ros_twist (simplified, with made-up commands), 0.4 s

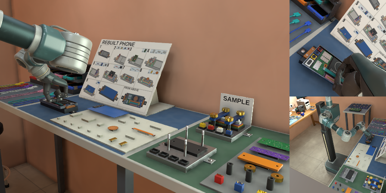R 508 112 25, 0 0 -100, 100 2 0, 0, tips 18 39 106, 19 52 108, 6 44 74, -10 40 66, -21 39 60. Base. Camera -48 -876 332, 72 65 -25, 68 -74 1

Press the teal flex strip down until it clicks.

twist: {linear: {x: -0.001, y: -0.006, z: -0.032}, angular: {x: 0.00, y: 0.00, z: 0.00}}
gripper: {position: 0.000}
thumb: {thumb_x: 0.002, thumb_y: 0.007, thumb_z: -0.007}
index: {index_x: 0.002, index_y: -0.012, index_z: -0.008}
middle: {middle_x: 0.000, middle_y: 0.000, middle_z: -0.008}
ring: {ring_x: 0.000, ring_y: 0.000, ring_z: -0.007}
little: {little_x: -0.001, little_y: 0.000, little_z: -0.005}
cmd_vel: {linear: {x: 0.000, y: 0.000}, angular: {z: 0.000}}
